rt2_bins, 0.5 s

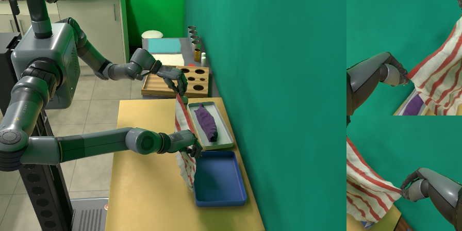R 557 -355 306, 41 16 -90, 84 32 44, 0, tips 19 49 121, 25 65 124, 6 45 124, -13 52 121. L 559 18 307, 42 -9 -90, -84 34 -42, 0, tips 16 -40 125, 24 -52 125, 6 -52 126, -13 -48 121. Base. Camera 426 -1170 1077, 7 80 -60, 100 -8 1

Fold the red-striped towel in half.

0 130 126 116 127 130 118 255 128 128 128 128 128 128 128 128 128 128 128 128 132 134 133 134 126 134 255 128 128 128 128 128 128 128 128 128 128 128 128 128 128 128
